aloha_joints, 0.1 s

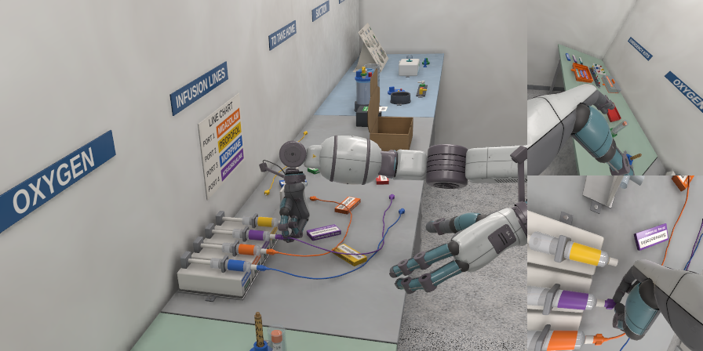R joints 102 31 -49 41 -102 100 -56, 952 -330 75, 25 79 -56, -42 -43 -79, 0, tips 17 49 133, 28 67 136, 9 56 79. L joints 84 64 -27 143 43 -98 143, 634 268 382, 75 -49 -44, -46 -87 18, 119, tips 21 13 152, 30 -130 154, 6 -130 154. Torso joints 410. Base. Camera 734 1191 907, 16 -91 -38, -99 -14 -7
[1.458, 1.125, -0.474, 2.504, 0.750, -1.704, 2.500, 1.00, 0.021, 0.013, 0.152, 0.030, -0.130, 0.154, 0.006, -0.130, 0.154, 1.778, 0.535, -0.856, 0.708, -1.778, 1.744, -0.976, 0.00, 0.017, 0.049, 0.133, 0.028, 0.067, 0.136, 0.009, 0.056, 0.079, 0.410, 0.000, 0.000, 0.000]

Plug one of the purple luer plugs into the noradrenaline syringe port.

[1.459, 1.120, -0.479, 2.500, 0.746, -1.705, 2.498, 1.00, 0.021, 0.013, 0.152, 0.030, -0.130, 0.154, 0.006, -0.130, 0.154, 1.780, 0.529, -0.842, 0.677, -1.762, 1.733, -1.005, 0.00, 0.025, 0.053, 0.131, 0.029, 0.059, 0.133, 0.009, 0.056, 0.079, 0.410, 0.000, 0.000, 0.000]
